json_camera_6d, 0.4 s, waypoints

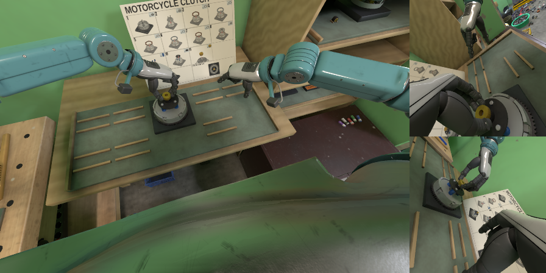R 98 -171 545, -10 17 98, -87 -49 0, 64, tips 15 -7 124, 15 100 125, 7 44 74. L -132 -144 535, -1 46 89, -84 48 -26, 23, tips 16 -27 124, 24 -65 125, 7 -65 124. Base. Camera 530, 0 -46 -89
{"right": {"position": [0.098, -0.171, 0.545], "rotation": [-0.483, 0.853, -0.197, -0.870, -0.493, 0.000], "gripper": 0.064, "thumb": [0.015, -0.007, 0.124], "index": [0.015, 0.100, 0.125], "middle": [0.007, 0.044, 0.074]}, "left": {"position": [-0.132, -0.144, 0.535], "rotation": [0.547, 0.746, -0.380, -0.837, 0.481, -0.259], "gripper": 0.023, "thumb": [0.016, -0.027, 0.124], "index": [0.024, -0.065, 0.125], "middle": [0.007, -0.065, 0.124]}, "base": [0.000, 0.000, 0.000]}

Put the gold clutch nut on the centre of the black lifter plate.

{"right": {"position": [0.099, -0.171, 0.546], "rotation": [-0.483, 0.853, -0.198, -0.870, -0.493, 0.000], "gripper": 0.064, "thumb": [0.015, -0.007, 0.124], "index": [0.015, 0.100, 0.126], "middle": [0.007, 0.043, 0.073]}, "left": {"position": [-0.131, -0.144, 0.537], "rotation": [-0.143, 0.879, -0.456, -0.990, -0.129, 0.062], "gripper": 0.008, "thumb": [0.016, -0.029, 0.124], "index": [0.024, -0.064, 0.125], "middle": [0.007, -0.065, 0.124]}, "base": [0.000, 0.000, 0.000]}
